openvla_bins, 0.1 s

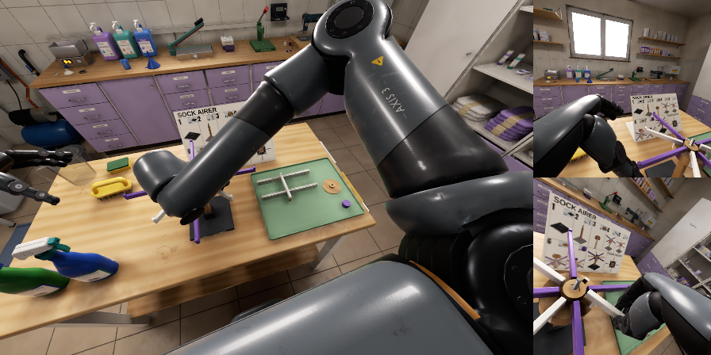R -150 32 547, -1 60 80, 49 -70 53, 5, tips 17 35 123, 24 57 125, 6 57 124, -14 42 56. L -480 -1 432, 63 21 75, 27 84 -47, 96, tips 17 13 122, 29 -106 123, 6 -107 125, -18 -107 121. Base. Head -20 52. Camera 716, 0 -62 -78

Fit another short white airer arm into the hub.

128 130 131 129 127 127 0 128 128 128 128 128 128 128 128 128 128 128 128 128 128 128 128 128 128 255 128 128 128 128 128 128 128 128 128 128 128 128 128 128 128 128 128
